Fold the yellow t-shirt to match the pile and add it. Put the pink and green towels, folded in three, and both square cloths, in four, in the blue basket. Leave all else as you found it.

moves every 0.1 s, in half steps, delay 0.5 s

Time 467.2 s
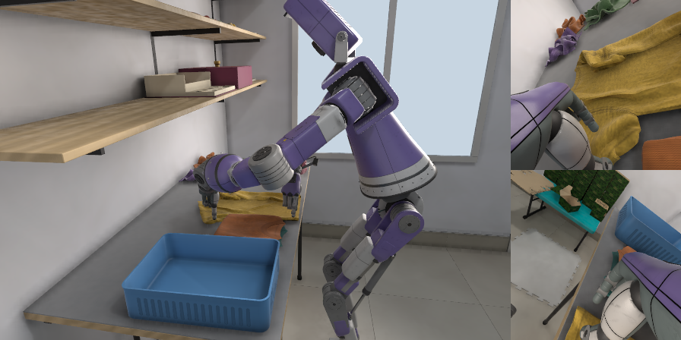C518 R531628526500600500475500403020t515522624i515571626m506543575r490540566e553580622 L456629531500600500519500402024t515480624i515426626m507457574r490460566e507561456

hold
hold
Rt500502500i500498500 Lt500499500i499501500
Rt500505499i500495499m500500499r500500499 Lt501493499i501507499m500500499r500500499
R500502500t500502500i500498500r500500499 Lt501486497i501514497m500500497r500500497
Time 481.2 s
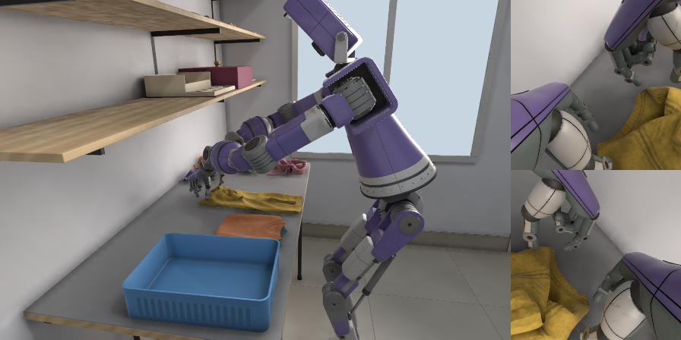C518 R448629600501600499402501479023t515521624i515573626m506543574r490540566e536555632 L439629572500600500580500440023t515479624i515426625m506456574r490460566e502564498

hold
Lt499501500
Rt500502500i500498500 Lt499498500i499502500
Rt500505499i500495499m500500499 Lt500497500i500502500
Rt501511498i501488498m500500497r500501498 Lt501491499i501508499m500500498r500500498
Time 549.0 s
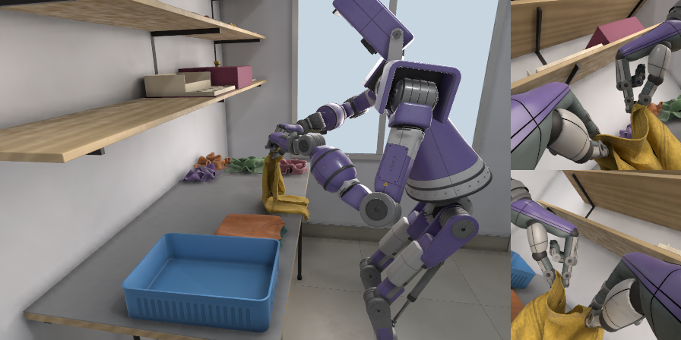C518 R517576568443574466436433462000t514539626i517552626m506545563r490543556e614549645 L512577549460575553546566441000t515463626i517447626m506455562r490457555e579593456

hold
hold
R490508503 L490508503
R479518505500502500500 L479516505500498500500
R469524508 L472522507501496503500
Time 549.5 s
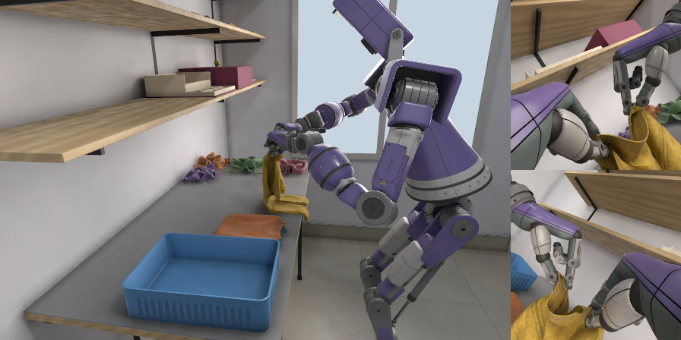C518 R517576568443574465436433461000t514539626i517552626m506545563r490543556e614549645 L511577549460575553546566441000t515463626i517447626m506455562r490457555e579593456

R469526510500502500500 L470524506
R474526508500502500500 L475524506500498500500
R478526507 L480522503500496500500
R483524505500502500500 L486522503
R490522505500504500500 L492522504
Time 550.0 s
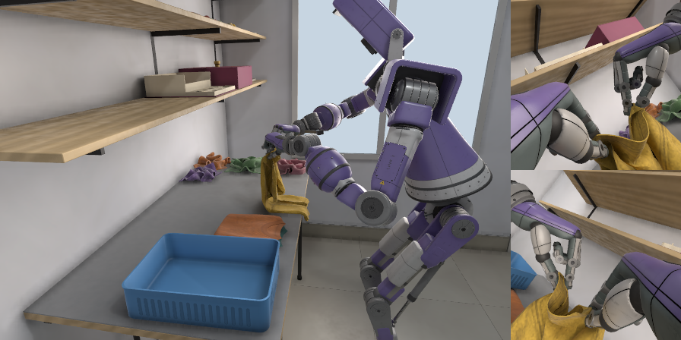C518 R513579569443574466436433462000t514539626i517552626m506545563r490543556e612551644 L508580550459574553546567441000t515463626i517447626m506455562r490457555e578593457

R494518504 L496518501
R499516504500504500500 L500518500
R516514502499506504500 L517514495501496503500
R539512503498510506500 L538512490505492504500
R560510504497512508500 L557510484507490505500
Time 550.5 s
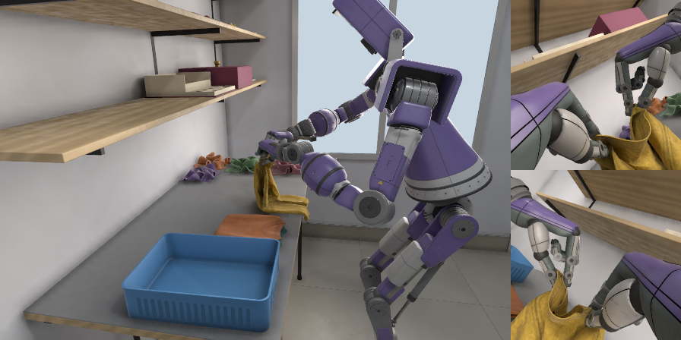C518 R508586571442574467435433463000t514539626i517552626m506545563r490543556e609556641 L503586551458574552547567442000t515463626i517447626m506455562r490457555e578593458

R571512502497512508500e587534482 L566512481506490506500
R568518501497512509500 L564518482506490506500
R564524499497512509500 L561524484506490506500
R564532499494512511500 L559530485507492509500
R562536499496512511500 L559534485507492509500
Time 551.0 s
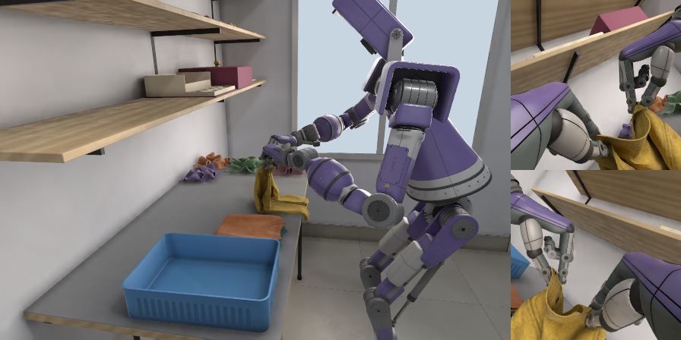C518 R514589572438572470435431469000t514539626i517552626m506545563r490543556e620564638 L509589549454572552548570447000t515463626i517447626m506455562r490457555e589596458

R561542496496510511500 L558542487507490509500
R557544495496510511500 L555544488507490509500
R554552496497510509500 L553550489507490509500
R551554495497510509500 L549552488508492507500
R546552491497506509500 L543552488508496507500
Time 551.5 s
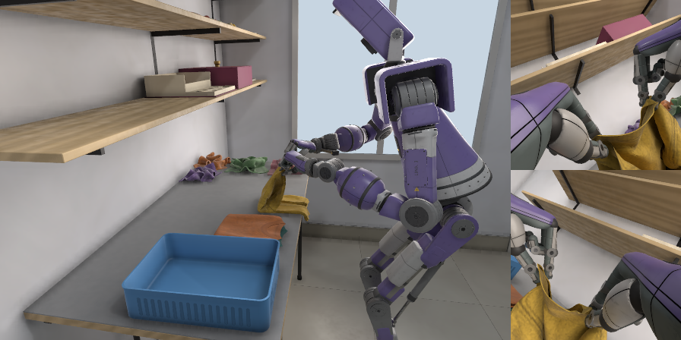C518 R531595573428565474439424478000t514539626i517552626m506545563r490543556e647577624 L525596545445565552547576455000t515463626i517447626m506455562r490457555e615597457

R542554490497502509500 L538554488506498508500
R535554491497500509500 L533554491506500508500
R528550493497500509500e501504456 L531550492506500506500
R523548495497500508500e498504482 L524548492505500504500
R518544496498500506500e495504496 L519544494503500503500
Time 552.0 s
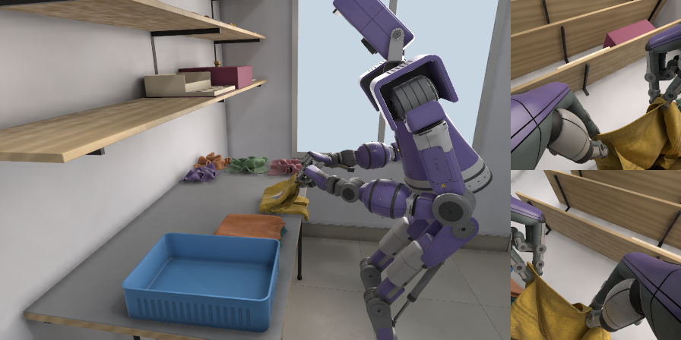C518 R545608571421557479445418485000t514539626i517552626m506545563r490543556e668586588 L539608542436556552544583464000t515463626i517447626m506455562r490457555e634592458

R516542497499500504500e493504502 L514544497503500503500
R513542498499500504500e489506507 L512542496503500503500
R509536499e489506507 L510534497503500503500
R509528499499500502500e490506503 L507528498503500503500
R504514499e495504502 L503514499
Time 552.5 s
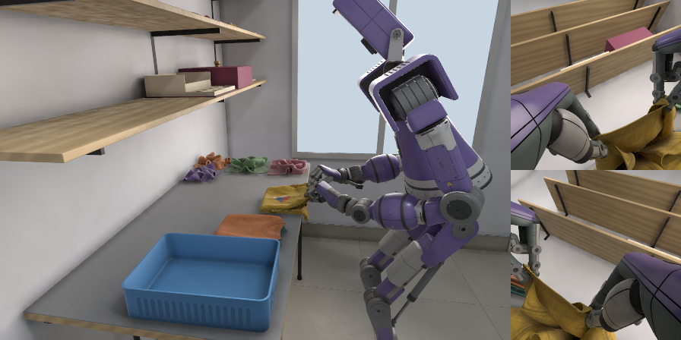C518 R553621570416550477452413487000t514539626i517552626m506545563r490543556e669587576 L546621540433550554539586468000t515463626i517447626m506455562r490457555e636591458

hold
R500500500 L500500500
hold
hold
R500500500499500502500
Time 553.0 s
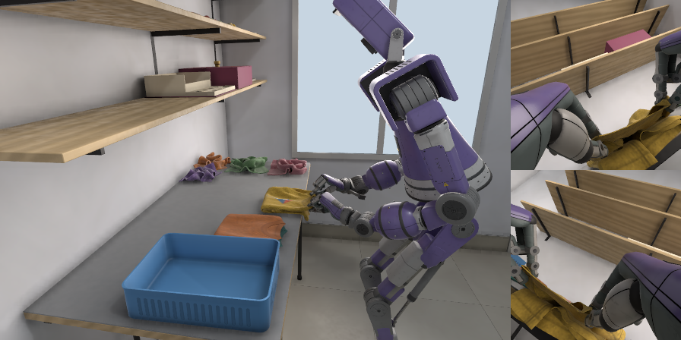C518 R555629569415547477454412488000t514539626i517552626m506545563r490543556e666588576 L548629539431547556536588471000t515463626i517447626m506455562r490457555e634592459

hold
hold
hold
R496486501501500498500e507494517 L497488501498500499500
R493474502502498494500e512488532 L493474502497500497500
R490466503502498494500e514486533 L490464503496500494500
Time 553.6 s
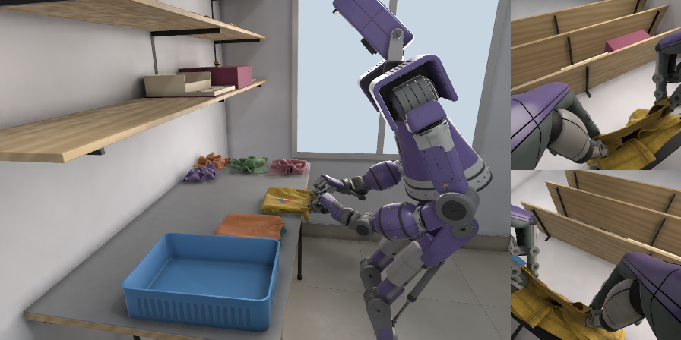C518 R555629569415547477455412488000t514539626i517552626m506545563r490543556e666588576 L548629539431547555537588471000t515463626i517447626m506455562r490457555e634592459

R488460504502500494500 L489460502496500494500
R486458503502500494500 L486456503495500496500
R483456505502500494500 L485454505495500496500
R476450506503498492500 L478450509494502494500
R467448509504496489500 L469448510493504491500
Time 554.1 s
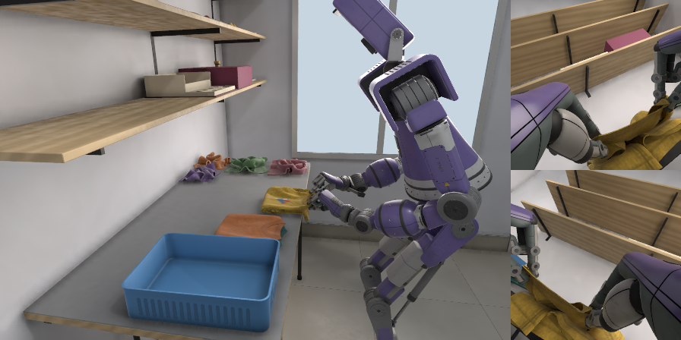C518 R554624570416549477452413487000t514539626i517552626m506545563r490543556e668586581 L547624540432550555539587469000t515463626i517447626m506455562r490457555e636591458

R458448510504496489500 L458448510493504489500
R453450513505494487500 L451450512491504488500
R446454515505492485500 L444454514489508490500
R439460516506490483500 L439460516488512487500
R434464517506488483500 L434466517488512487500
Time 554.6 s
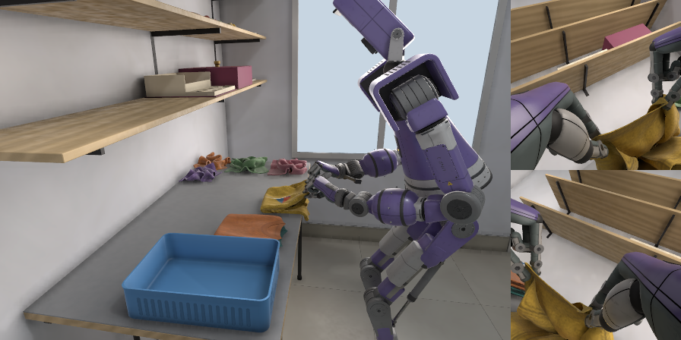C518 R548612571421556477446417484000t514539626i517552626m506545563r490543556e668584593 L542612541436557552543582464000t515463626i517447626m506455562r490457555e635591457

R433468516506486483500 L434468517488512487500
R439472516506488483500 L439472516486512486500
R452478517506490483500 L448480513488512487500
R475488510504492489500 L472488507492508493500
R492496506
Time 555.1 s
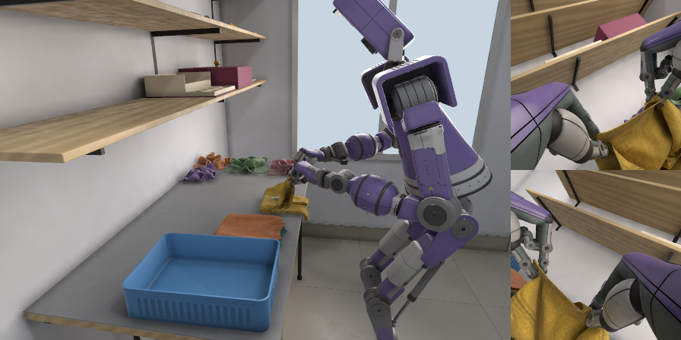C518 R534601575431568474437427475000t514539626i517552626m506545563r490543556e649577622 L527601545447568551549573452000t515463626i517447626m506455562r490457555e615596456

R500498500
hold
hold
hold
hold
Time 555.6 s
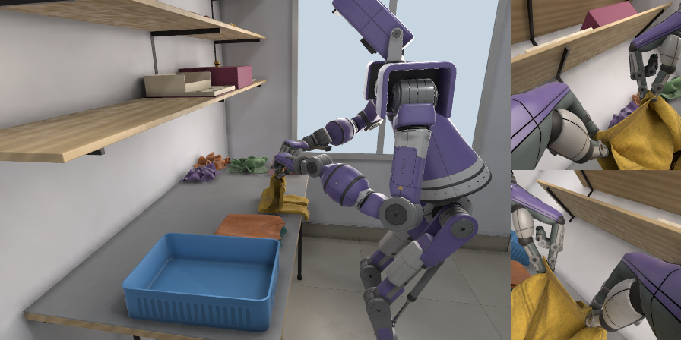C518 R524597578442576472431436467000t514539626i517552626m506545563r490543556e630563638 L517597548457577548550564442000t515463626i517447626m506455562r490457555e595596455

L498502499
L498502499
hold
hold
B501500500
B507500500
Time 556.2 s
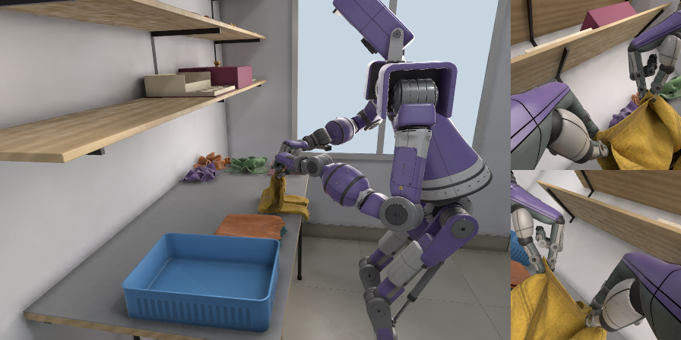C518 R524597578442576472431435467000t514539626i517552626m506545563r490543556e630564638 L517597548457576548550565442000t515463626i517447626m506455562r490457555e595596455

B521499500
B537498500
B548497500
B553497500
B550497500
B541497500
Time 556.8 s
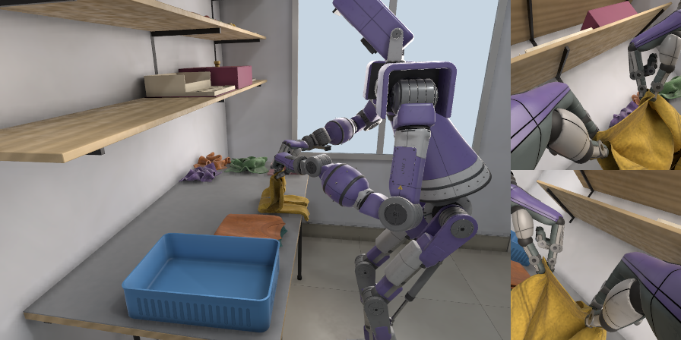C518 R521596578441576472432435467000t514539626i517552626m506545563r490543556e627564639 L515597548457576548550565442000t515463626i517447626m506455562r490457555e592596456

B527498500
hold
L508496496500500500500
hold
hold
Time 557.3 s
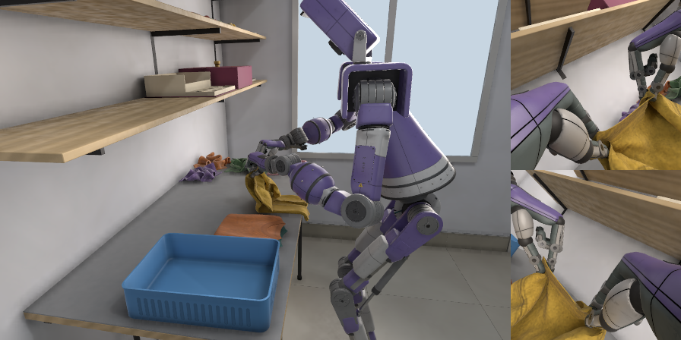C518 R495597585442576472431435467000t514539626i517552626m506545563r490543556e602564646 L489597555457576548550564442000t515463626i517447626m506455562r490457555e567596462

L495502502
hold
hold
hold
hold
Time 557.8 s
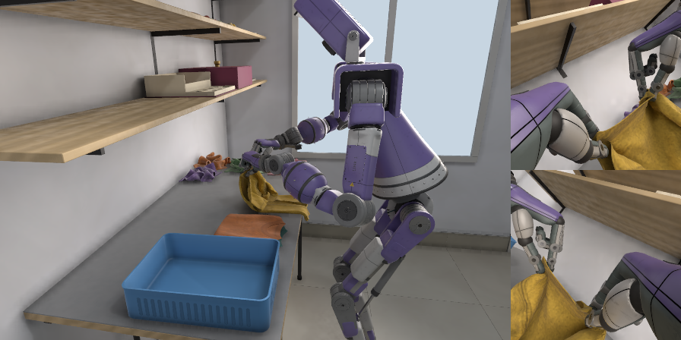C518 R494597586441576472431435467000t514539626i517552626m506545563r490543556e600564647 L487597556457577548550564442000t515463626i517447626m506455562r490457555e565596463

R487508502505492493500 L488508504493508495500
R476516502510486484500 L476514508484516490500
R468520506511484481500 L467518509483518488500
R469522510511486483500 L468520508483518488500
R471520509510486484500 L469520508484518490500
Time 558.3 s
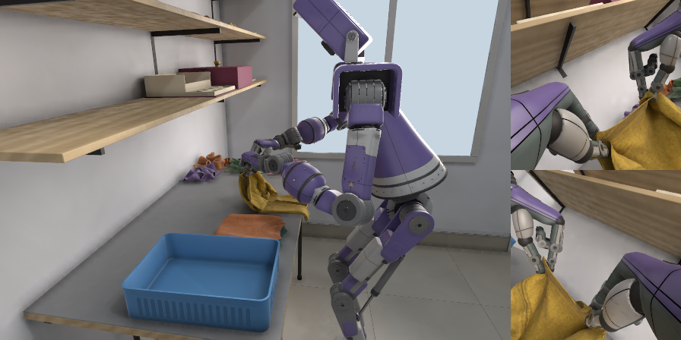C518 R493597586442576472431435467000t514539626i517552626m506545563r490543556e600564647 L487597556457577548550564442000t515463626i517447626m506455562r490457555e565596463

R471520509511486483500 L468520508484518490500
R469522508511486483500 L469522508485516488500
R470524506511484483500 L468524508485516488500
R471528509512484483500 L469526510484518490500
R469532510514484484500 L469530510481520493500
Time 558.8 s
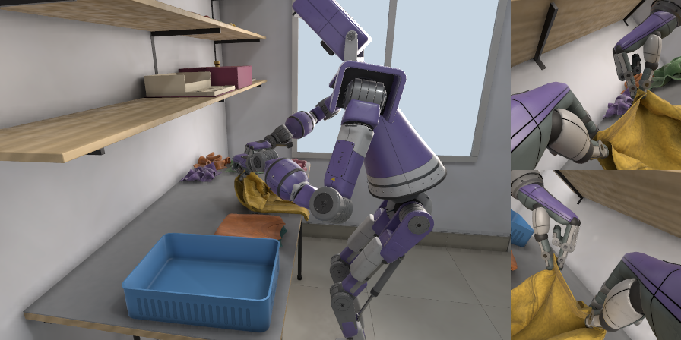C518 R487603587457586473428449453000t514539625i517552626m506545563r490543556e581549653 L480603558472586542546550426000t516463626i517447626m506455562r490457555e544589460

R468536512517482483500 L468534512479522493500
R469540510519480483500 L467538509477522492500
R471538509519482483500 L471538511479522493500
R476538506517482483500 L476538508479522494500
R481536506516482485500e439492440 L480536508480520495500
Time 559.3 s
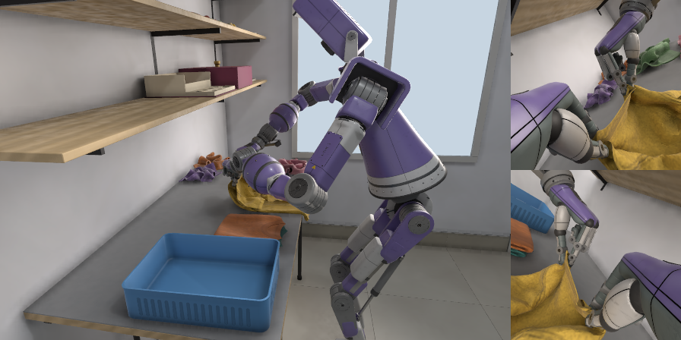C518 R479610589474594477429465439000t514539625i517552626m506545563r490543556e558531650 L472610560486594531536534413000t516463626i517448626m506455562r490457555e528581463

R485536505514484490500e460510456 L485534505484518496500
R488538504513484492500e470520464 L487534506485516499500
R490536503511484493500e475530470 L490534505487514500500
R491530501511484493500e480526472 L490530503487514500500
R491526501511484493500e481522470 L493526502487516500500
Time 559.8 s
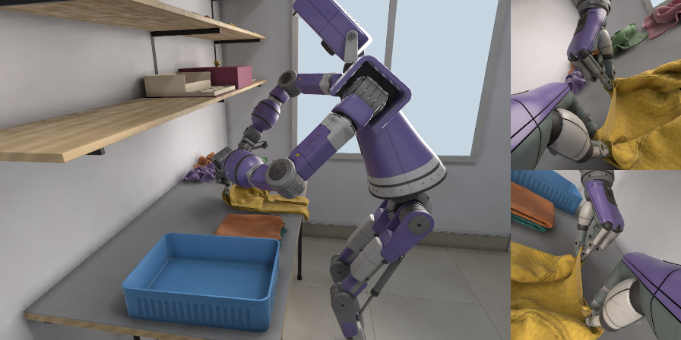C518 R472620591491599488438485423000t514539625i517552626m506545563r490543556e536521633 L465620562497599514519515403000t516463626i517447626m506455562r490457555e517574476

R496520501508488494500e485518476 L495518502490512499500
R499512502505494498500e493508489 L496510499494506500500
Re498502499
L501504496
hold
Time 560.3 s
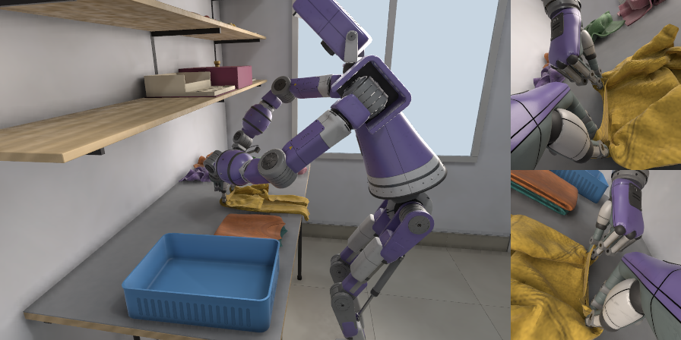C518 R470628592499600498450497414000t514539625i517552626m506545563r490543556e529528624 L463628563500600503505503400000t516463626i517447626m506455562r490457555e513570487

hold
hold
R492500504501500504500 L492504499499502504500
R483500507502498507500 L482504502499502508500
R478500509503498510500e505516504 L478502503501504509500
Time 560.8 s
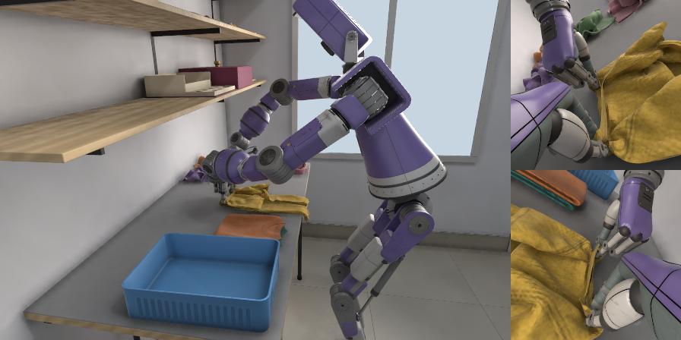C518 R469630592500600500452500412000t513539625i517552626m506545563r490543556e529529623 L462629563500600500502500400000t516463626i517447626m506455562r490457555e512569489

R480502508503496510500e508518507 L476500502501504509500
R480502510502498511500 L476500502500504511500
R481502510503498510500t503523491i503478490 L478504501500502511500
R485500507t503517494i502485494m500499502r500499502 L485500501
R492500504t502509497i500493497m500498507r500499505e505510504
R496500505499500502500t501497499i498506499m500500508r500498509 L497502497
R498500506t501501499i499501499m500501507r500498508
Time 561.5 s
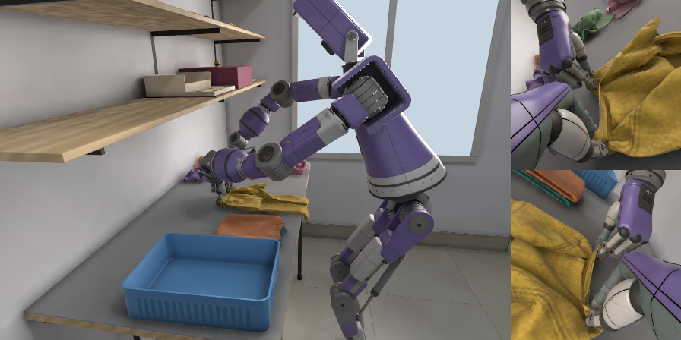C518 R465630594493600502454498411000t513539625i517552626m506545563r490543556e529532623 L457629564494600501498501400000t516463626i517447626m506455562r490457555e511568493

Rt501495499i499505499m500500506r500499505
R498498499t501497500i500503500
R497484501499500502500t500492500i499508499m500499501r500500501e507496511
R494468504t500496500i499505499m500499500e512486519
R494456506501500503500t500492500i499508500e513476524
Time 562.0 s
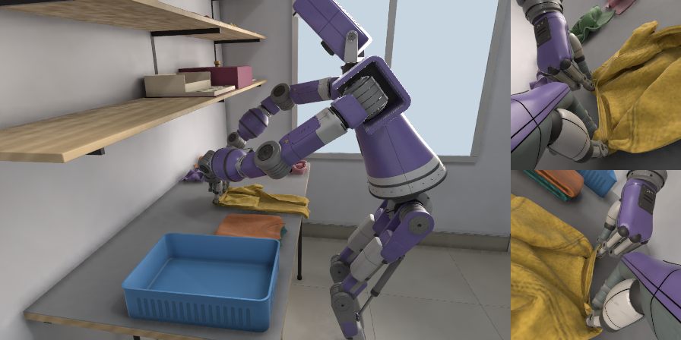C518 R462630595490599502455497411000t514539625i516556626m506544570r490541562e530535623 L455630564490599501497501400000t516463626i517448626m506455562r490457555e511567493

R494452504501500503500t500496500i500503501e512470521
R495450507501500504500t500492500i500507501e513470522
R499456508t500493500e514474520
R513466511499502497500m500501500e517478523
R525466513498502495500t500498500i500501500e523476530
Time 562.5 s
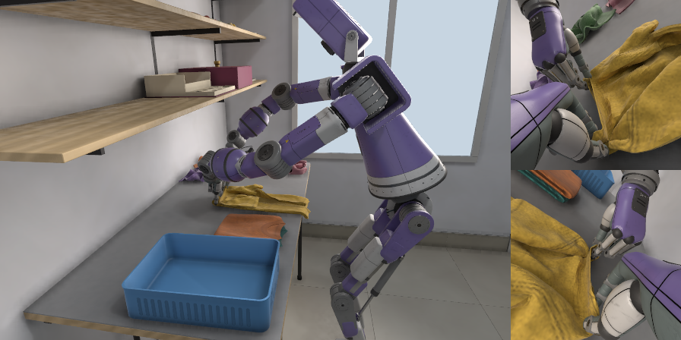C518 R461625596489599502455497411006t515532624i515563624m506543574r490540566e532532627 L455630564490599501497501400000t516463626i517448626m506455562r490457555e511567493

R547470517498502493500t500498500i500501500e538474541
R564472523498502493500t500499500e550474550
R580472526498502493500e565478557
R585476528497500490500e577490559
R586476527497500490500e577494553
